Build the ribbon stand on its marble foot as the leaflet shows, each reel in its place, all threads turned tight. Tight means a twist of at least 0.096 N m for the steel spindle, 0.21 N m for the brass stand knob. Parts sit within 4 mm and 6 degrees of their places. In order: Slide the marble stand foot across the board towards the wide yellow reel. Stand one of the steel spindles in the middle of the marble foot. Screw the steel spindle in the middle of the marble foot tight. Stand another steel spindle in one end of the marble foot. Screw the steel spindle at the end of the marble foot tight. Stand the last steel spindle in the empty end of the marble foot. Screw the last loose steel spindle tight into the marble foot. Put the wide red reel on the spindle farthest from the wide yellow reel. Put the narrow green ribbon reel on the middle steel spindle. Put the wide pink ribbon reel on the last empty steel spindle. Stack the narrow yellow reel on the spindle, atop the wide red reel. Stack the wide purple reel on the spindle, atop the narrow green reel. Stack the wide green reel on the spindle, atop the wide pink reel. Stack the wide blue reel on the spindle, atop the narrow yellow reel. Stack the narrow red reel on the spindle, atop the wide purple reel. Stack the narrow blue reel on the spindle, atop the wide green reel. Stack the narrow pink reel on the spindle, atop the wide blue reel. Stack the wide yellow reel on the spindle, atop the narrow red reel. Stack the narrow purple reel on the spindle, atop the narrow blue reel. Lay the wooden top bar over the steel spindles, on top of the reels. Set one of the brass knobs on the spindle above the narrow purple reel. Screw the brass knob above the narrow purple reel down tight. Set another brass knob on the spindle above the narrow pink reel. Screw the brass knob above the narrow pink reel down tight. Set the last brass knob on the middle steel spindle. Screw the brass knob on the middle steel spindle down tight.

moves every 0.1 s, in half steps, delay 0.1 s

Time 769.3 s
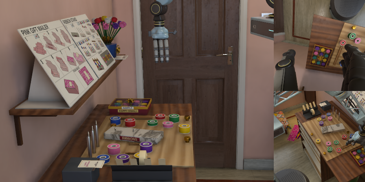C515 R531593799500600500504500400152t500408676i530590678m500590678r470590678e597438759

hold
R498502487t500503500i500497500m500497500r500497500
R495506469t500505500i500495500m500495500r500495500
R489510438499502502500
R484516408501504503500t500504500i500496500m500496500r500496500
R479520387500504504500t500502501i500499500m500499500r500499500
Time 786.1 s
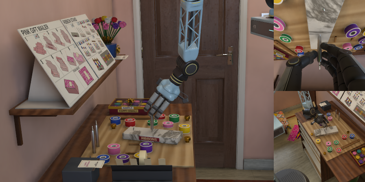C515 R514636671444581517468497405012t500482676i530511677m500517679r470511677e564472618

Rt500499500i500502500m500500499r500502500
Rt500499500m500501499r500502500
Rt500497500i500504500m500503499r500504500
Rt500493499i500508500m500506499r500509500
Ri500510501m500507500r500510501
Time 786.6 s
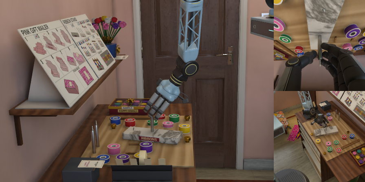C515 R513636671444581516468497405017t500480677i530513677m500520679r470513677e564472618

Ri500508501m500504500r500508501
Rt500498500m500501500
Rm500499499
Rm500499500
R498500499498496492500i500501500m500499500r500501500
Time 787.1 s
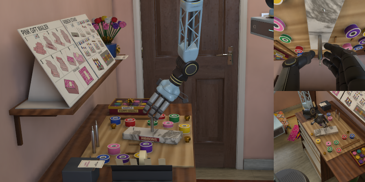C515 R513636671444581516468497405027t500474676i530523678m500525678r470523678e564472618

R496498500495492481500
R494496503492486474500
R494496506492480470500
R495498504494474471500
R495498501496472475500
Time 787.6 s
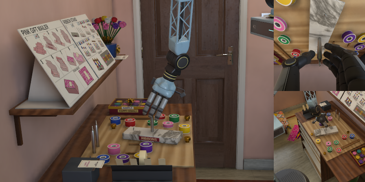C515 R513636670459591507479498402027t500474676i530524678m500524678r470524678e559463635

R496498502498472476500
R496498502498472476500
R495498504498470476500
R495498504501470475500
R495498501502470476500
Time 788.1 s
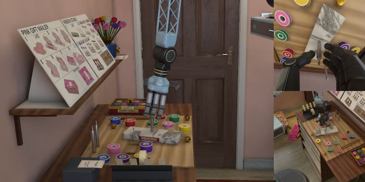C515 R512636671479598499505500400027t500474676i530524678m500524678r470524678e553456663

R493498500502468476500
R493498500504460477500e493518604
R495498501505450480500
R498500496503442486500
R499500497501440494500
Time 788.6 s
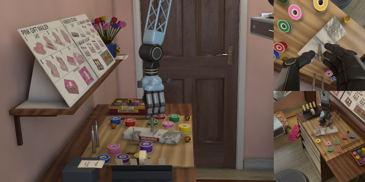C515 R511636671499600500541501409027t500474676i530524678m500524678r470524678e551459690

R502502501498436499500
R502500501500430500500
R500500500500426500500
R500500500500426500500
R500500500500426500500
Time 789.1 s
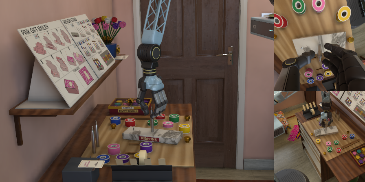C515 R511636670500600500587500452027t500474676i530524678m500524678r470524678e550462701

R502500501500426500500
R500500500498434499500
R500500500498442499500
R499500502499464502500
R500500500499486502500
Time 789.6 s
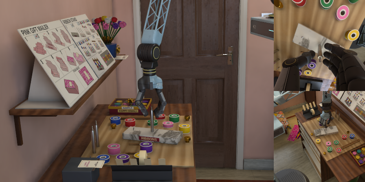C515 R511636671500600500600500510027t500474676i530524678m500524678r470524678e551466711

R501500498500498500500
hold
Rt500501500i500499500m500499500r500499500
Rt500504500i500496500m500495500r500495500
Rt500508500i500492500m500492500r500492500
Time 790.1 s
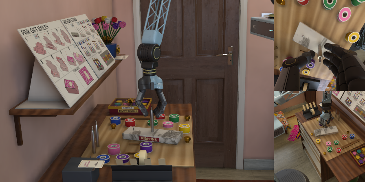C515 R511636671500600500599500512026t500474676i530523678m500524678r470523678e551466712

Rt500505500i500495500m500495500r500495500
Rt500505500i500495500m500495500r500495500
Rt500501500i500499500m500499500r500499500
Rt500506498i500497499m500496499r500497499
Rt500512495i500495498m500492497r500495498
R500500500500502500500t500514494i500493497m500491496r500493497
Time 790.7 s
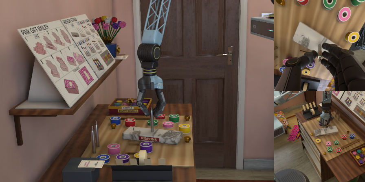C515 R511636670500600500599500512014t500481676i530516678m500518679r470516678e551466712

R500500500500518500500t500513495i500494498m500489496r500494498
R502498501500540500500t500511495
R503498502500566500500
R504498500500588500500t500510496
R504498500500600500500
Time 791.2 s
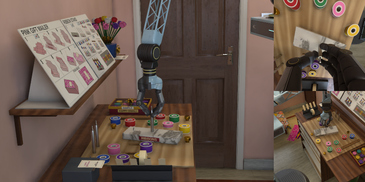C515 R511636671500600500599500485011t500484674i530509675m500519678r470509675e551465708

R504498500500604500500t500509497m500489497
R504498500500606500500
R503498499500608500500
R503500499501606498500t500509497i500501501r500500501
R503500499501606498500t500508497m500490497r500501501
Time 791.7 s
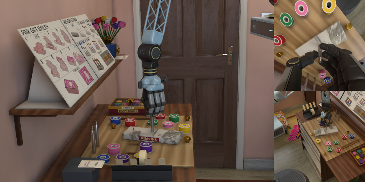C515 R512636671500600499545500411011t500484675i530509675m500518679r470509675e550460694

R503500499500606500500t500507497
R503500499502604501500t500506497m500491497
R503500499502604501500t500505498i500501500m500492497r500501500
R501500498500604500500
R501500498500606500500m500491497
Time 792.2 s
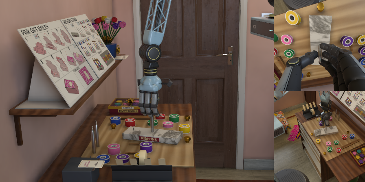C515 R512636671500600500451500413011t500484675i530510676m500519679r470509676e551458681

R501500498500606500500
R501500498500604500500
R501500498500604500500
R500500500500604500500
R501500498500604500500
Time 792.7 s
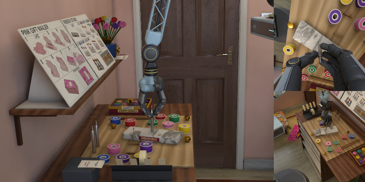C515 R512636671500600500400500492011t500484675i530511676m500519679r470510676e551458670

R501500498500604500500
R500500500500606500500
R500500500500606500500
R500500500500604500500
R500500500500604500500
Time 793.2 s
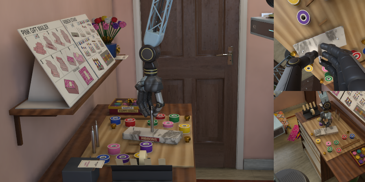C515 R512636670500600500437500578011t500484675i530511676m500519679r470510676e553459659

R500500500500604500500e508516438
R500500500500604500500
R500500500500604500500
R500500500500604500500
R501500503500602500500
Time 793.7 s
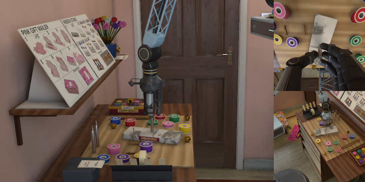C515 R512636670500600500529500596011t500484675i530511676m500518679r470510676e555463644

R502500501500598500500
R502500501500594500500
R502500501500592500500
R502500501500590500500
R502500501500590500500e511528456
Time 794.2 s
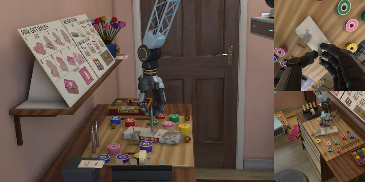C515 R511636671500600500593500537011t500483675i530511676m500518679r470510676e558468632

R502500501500590500500
R502500501501588498500e515534449
R502500501498578499500e516540447
R503500499500566500500
R503500499500544500500
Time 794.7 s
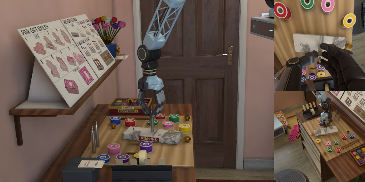C515 R512636671500600500591500459011t500483675i530511676m500518679r470510676e562476619

Rt500507497
hold
R500500500
hold
Rt500503499m500496499
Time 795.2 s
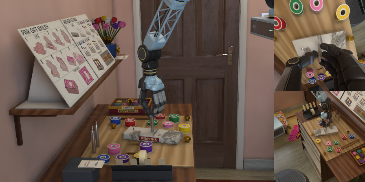C515 R512636671500600500581500442011t500483675i530511676m500517679r470510676e563478617

R500498500t500499500m500499500
Ri500501500m500501500r500501500
R502498501500496500500t500499500
R500498500500486500500i500502500m500501500r500502500
R500500500500472500500t500499500i500503500m500502500r500503500
R500500500500450500500t500495500i500507501m500505500r500507501e489476531
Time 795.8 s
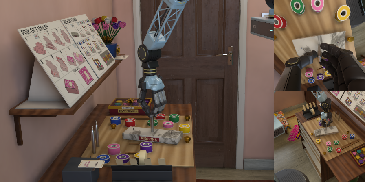C515 R512636671500600500584500446015t500481676i530512676m500519679r470511676e563477618

R500500500500428500500t500491500i500509501m500506499r500510501e485466547
R499498502500416500500t500493500i500508501m500504499r500509501
R500500500500412500500t500497500i500506501r500506501
R501500498500412500500r500504501
R501500498500410500500
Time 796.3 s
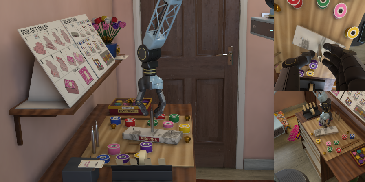C515 R512636671500600500600500507028t500474676i530522677m500524678r470522677e559471627

R502500501500410500500
R500500500500408500500
R501500498500406500500
R502500501500404500500
R502498501500402500500m500499500
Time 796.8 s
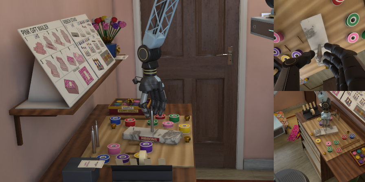C515 R512636670500600501561499579028t500474676i530523678m500525678r470524678e556465638

R502500501500398500500
R503500499498394499500e491486552
R502500501498392499500
R502498501500390500500
R502500501500390500500
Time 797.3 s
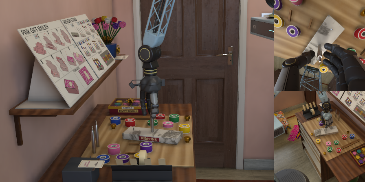C515 R512636670500600500471500596027t500474676i530523678m500524678r470524678e554460652

R502500501500390500500
R500500500498390499500
R502498501498390499500
R501498503500390500500
R501500503500390500500
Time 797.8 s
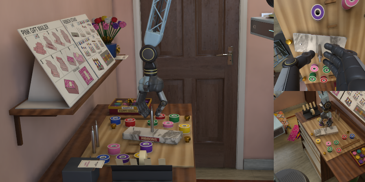C515 R512636671500600500403500524027t500474676i530523678m500524678r470524678e552458666

R499500502500392500500
R499500502500392500500
R500500500500390500500
R502500501501390498500
R499500502501390498500
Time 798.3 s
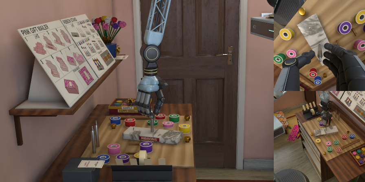C515 R512636671500600500428500430027t500474676i530523678m500524678r470524678e551458677

R497500501500390500500
R499500502498392499500
R499500502498392499500
R499500502500390500500
R500500500500390500500
